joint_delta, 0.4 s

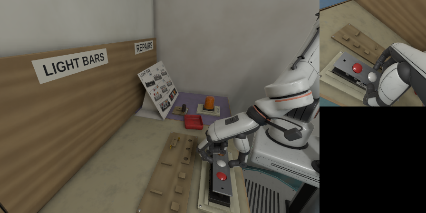R joints -73 -3 127 -55 50 74, 278 429 60, -6 2 -100, 96 27 -5, 27, tips 23 33 156, 23 100 158, 9 63 93, -14 59 83, -30 57 76. Torso joints 380. Base. Camera 239 851 471, 50 -74 -45, -83 -56 0

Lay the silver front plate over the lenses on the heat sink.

R500503500497502506502t498499503i499502504m500500501r500500500l500500501 B500500500
